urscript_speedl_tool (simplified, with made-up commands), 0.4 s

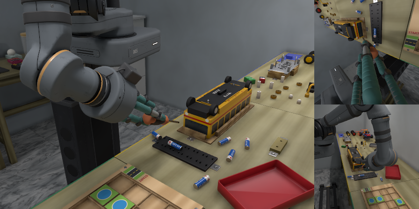R -14 293 567, 49 58 65, 14 68 -72, 37. Base. Camera 461, 0 42 91, 100 0 0

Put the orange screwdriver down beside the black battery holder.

speedl(in_tool([-0.148, 0.068, 0.012, 0.05, 1.11, 1.19]), a=5)
rq_move(254)
set_base([0.000, 0.000, 0.000])
